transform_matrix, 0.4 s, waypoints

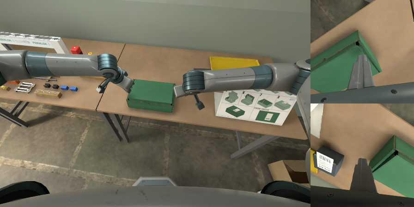R 586 -163 144, 48 -11 -87, -16 96 -22, 0. L 613 145 138, 32 -11 -94, 52 85 7, 0. Base. Head 0 56. Camera 127 0 738, 55 0 -83, 0 -100 0
right matrix: -0.859 -0.164 0.485 0.586 -0.247 0.962 -0.113 -0.163 -0.448 -0.217 -0.867 0.144; gripper: 0.000
left matrix: -0.796 0.516 0.317 0.613 0.508 0.854 -0.115 0.145 -0.330 0.070 -0.941 0.138; gripper: 0.000
base: 0.000 0.000 0.000
head: -0.001 0.978

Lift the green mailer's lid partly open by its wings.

right matrix: -0.896 0.137 0.423 0.564 0.122 0.991 -0.063 -0.115 -0.428 -0.005 -0.904 0.120
left matrix: -0.896 0.160 0.415 0.608 0.146 0.987 -0.065 0.175 -0.420 0.002 -0.907 0.119
head: -0.001 0.977
